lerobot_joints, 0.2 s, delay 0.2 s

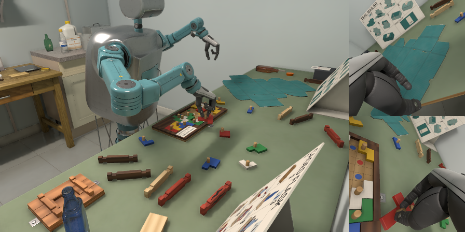R joints 87 54 -81 131 53 -66 48, 468 -137 861, 0 0 -100, 84 54 0, 1, tips 15 35 125, 16 57 126, 7 44 68. L joints 143 111 -103 133 82 -83 22, 381 440 974, 0 0 -100, -100 0 0, 12, tips 15 -27 125, 15 -66 126, 6 -44 74. Torso joints 201. Base. Camera 657 -1071 1310, -30 85 -43, 95 32 -3
{"right_j1.pos": 86.9, "right_j2.pos": 54.5, "right_j3.pos": -81.1, "right_j4.pos": 131.3, "right_j5.pos": 53.4, "right_j6.pos": -66.4, "right_j7.pos": 47.9, "right_grip.pos": 1, "right_thumb_x.pos": 15.3, "right_thumb_y.pos": 34.7, "right_thumb_z.pos": 124.5, "right_index_x.pos": 16.0, "right_index_y.pos": 57.0, "right_index_z.pos": 125.7, "right_middle_x.pos": 6.6, "right_middle_y.pos": 43.6, "right_middle_z.pos": 68.3, "left_j1.pos": 142.7, "left_j2.pos": 111.4, "left_j3.pos": -103.1, "left_j4.pos": 132.7, "left_j5.pos": 82.0, "left_j6.pos": -82.8, "left_j7.pos": 21.9, "left_grip.pos": 13, "left_thumb_x.pos": 15.2, "left_thumb_y.pos": -27.4, "left_thumb_z.pos": 124.8, "left_index_x.pos": 15.1, "left_index_y.pos": -66.0, "left_index_z.pos": 125.5, "left_middle_x.pos": 6.1, "left_middle_y.pos": -43.6, "left_middle_z.pos": 74.4, "t1.pos": 200.9, "forward.pos": 0.0, "left.pos": 0.0, "turn_left.pos": 0.0}

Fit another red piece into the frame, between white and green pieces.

{"right_j1.pos": 90.8, "right_j2.pos": 50.5, "right_j3.pos": -84.6, "right_j4.pos": 125.8, "right_j5.pos": 78.2, "right_j6.pos": -54.6, "right_j7.pos": 5.8, "right_grip.pos": 0, "right_thumb_x.pos": 15.9, "right_thumb_y.pos": 39.5, "right_thumb_z.pos": 123.3, "right_index_x.pos": 16.7, "right_index_y.pos": 51.9, "right_index_z.pos": 124.7, "right_middle_x.pos": 6.5, "right_middle_y.pos": 43.5, "right_middle_z.pos": 68.1, "left_j1.pos": 142.8, "left_j2.pos": 111.4, "left_j3.pos": -103.0, "left_j4.pos": 132.7, "left_j5.pos": 82.1, "left_j6.pos": -82.9, "left_j7.pos": 21.9, "left_grip.pos": 13, "left_thumb_x.pos": 15.3, "left_thumb_y.pos": -27.2, "left_thumb_z.pos": 124.8, "left_index_x.pos": 14.9, "left_index_y.pos": -66.2, "left_index_z.pos": 125.4, "left_middle_x.pos": 6.5, "left_middle_y.pos": -43.9, "left_middle_z.pos": 74.6, "t1.pos": 200.5, "forward.pos": 0.0, "left.pos": 0.0, "turn_left.pos": 0.0}
